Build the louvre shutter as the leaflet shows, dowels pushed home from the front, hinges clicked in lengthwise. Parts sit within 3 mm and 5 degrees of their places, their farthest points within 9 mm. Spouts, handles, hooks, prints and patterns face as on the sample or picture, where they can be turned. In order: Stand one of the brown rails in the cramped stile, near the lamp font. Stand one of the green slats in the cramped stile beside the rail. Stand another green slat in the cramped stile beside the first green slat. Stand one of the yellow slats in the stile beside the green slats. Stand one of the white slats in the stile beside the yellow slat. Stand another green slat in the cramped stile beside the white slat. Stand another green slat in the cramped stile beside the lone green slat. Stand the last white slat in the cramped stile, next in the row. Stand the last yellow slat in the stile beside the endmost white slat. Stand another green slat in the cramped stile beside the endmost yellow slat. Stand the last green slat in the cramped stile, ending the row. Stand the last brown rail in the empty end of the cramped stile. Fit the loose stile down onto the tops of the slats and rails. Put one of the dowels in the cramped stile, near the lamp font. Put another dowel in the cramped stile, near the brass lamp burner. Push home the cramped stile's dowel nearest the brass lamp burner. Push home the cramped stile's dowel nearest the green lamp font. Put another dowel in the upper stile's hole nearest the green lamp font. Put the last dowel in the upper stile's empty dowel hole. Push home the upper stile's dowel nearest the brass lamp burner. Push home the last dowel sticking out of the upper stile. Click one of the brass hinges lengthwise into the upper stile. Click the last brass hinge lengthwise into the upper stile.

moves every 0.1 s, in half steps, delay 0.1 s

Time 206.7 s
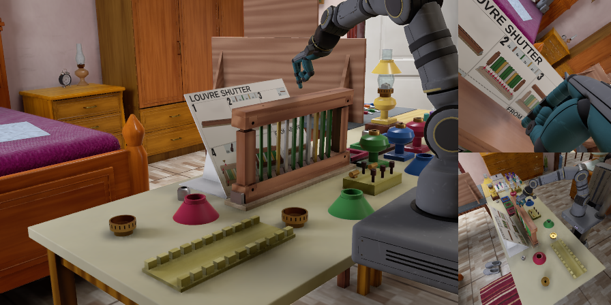C515 R550548614500599517448485584000t518537567i514540605m505537563e586495510

R594502591505520486500
R592502591505522486500
R592502591505522486500
R590502591505522486500
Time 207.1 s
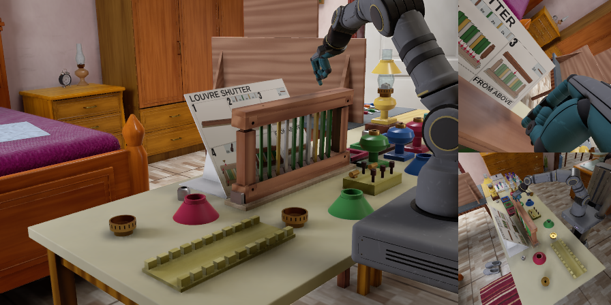C515 R567549630510598519458487590000t518537567i514540605m505537563e582501521

R583508582505518488500
R570514569505516490500
R546522546503510492500
R524524524
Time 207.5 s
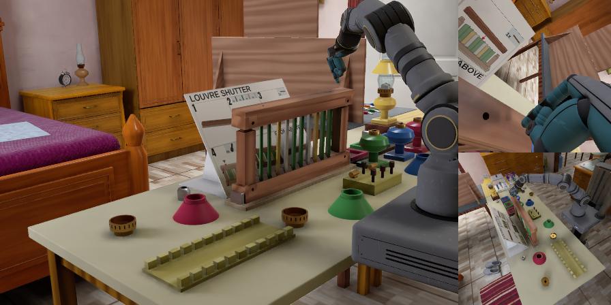C515 R582550644519596519467488594000t518537567i514540605m505537563e582510533

R509520509
hold
hold
hold
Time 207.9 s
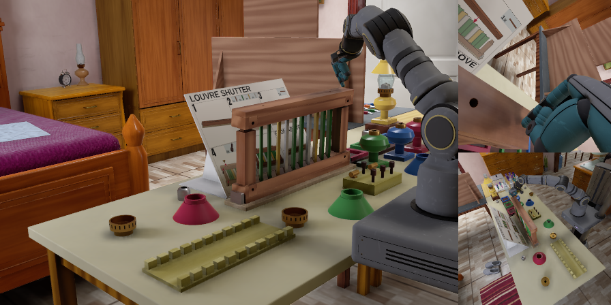C515 R585553647522596519469488594000t518537567i514540605m505537563e583512536

hold
hold
hold
R498498500
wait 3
R500506500502500500500
R500512498
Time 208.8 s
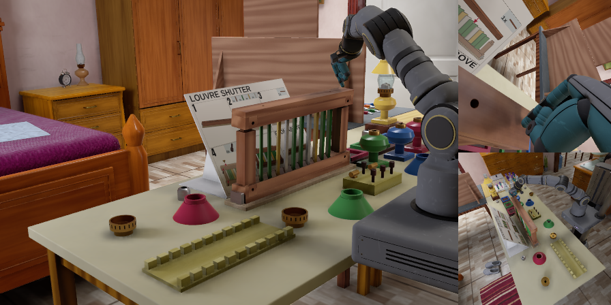C515 R585553647522596519469488594000t518537567i514540605m505537563e583512536

R500518498
R500520498
R502528500500500500500
R502538500
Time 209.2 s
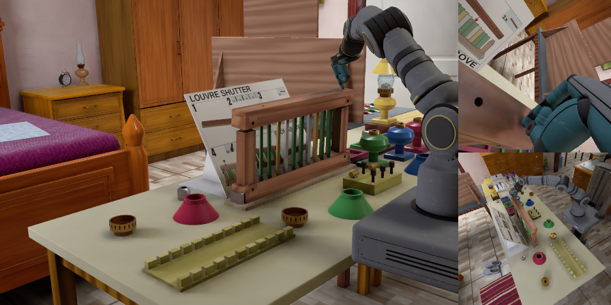C515 R585554647522595521469486594000t518537567i514541605m505537563e582512535

R502542502
R502544500
R502546502i500499500
hold
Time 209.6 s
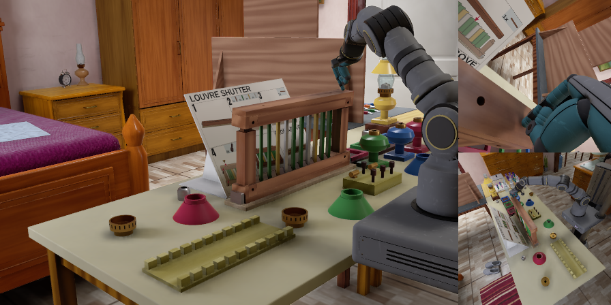C515 R585556647521595523470484594000t518537567i514541605m505537563e582511535

hold
hold
hold
R500528502494500499500
R500512502
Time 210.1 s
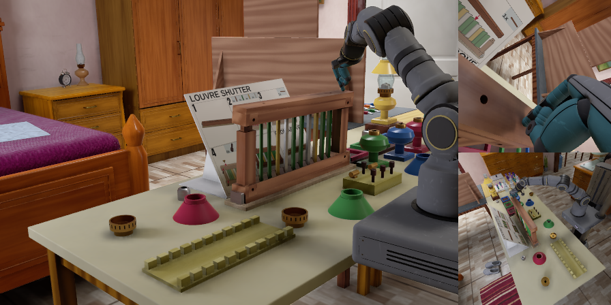C515 R585556647521595524470483594000t518537567i514542605m505537563e582511535

R498488500498500500500
R495466493i501497499
R484442482502500500500i501496499
R471430471i500501500
